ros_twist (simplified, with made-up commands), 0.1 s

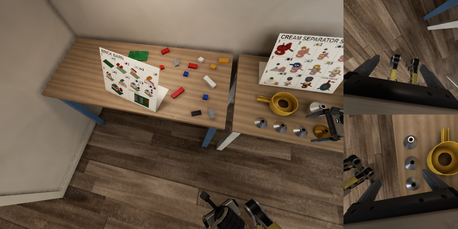R 426 -462 156, 25 31 -92, 78 -63 0, 110. L 385 121 169, 0 0 -100, 0 -100 0, 110. Base. Camera 540 161 907, 38 -13 -92, -51 -85 -10

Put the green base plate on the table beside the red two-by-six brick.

right_twist: {linear: {x: 0.048, y: -0.170, z: -0.021}, angular: {x: 0.13, y: -0.24, z: -1.37}}
right_gripper: {position: 0.110}
left_twist: {linear: {x: 0.000, y: 0.000, z: 0.000}, angular: {x: 0.00, y: 0.00, z: 0.00}}
left_gripper: {position: 0.110}
cmd_vel: {linear: {x: 0.000, y: 0.000}, angular: {z: 0.00}}
